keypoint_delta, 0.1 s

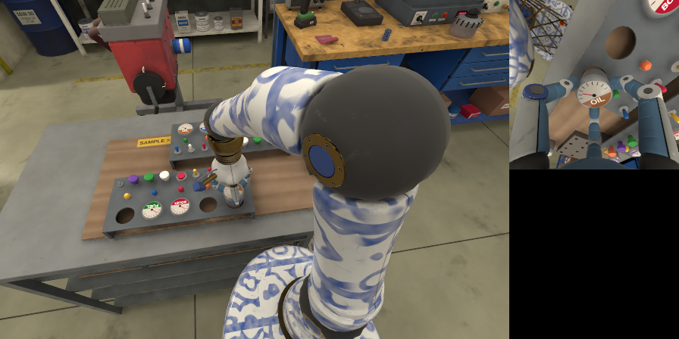R -59 564 352, 0 100 -1, -24 1 97, 51, tips 0 -33 146, 29 17 146, -29 17 146. Base. Camera 1542, 0 80 60, 100 0 0

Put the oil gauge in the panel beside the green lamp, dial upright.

R501501501495501514503501485t500527489i469481483m532480482 B500500500
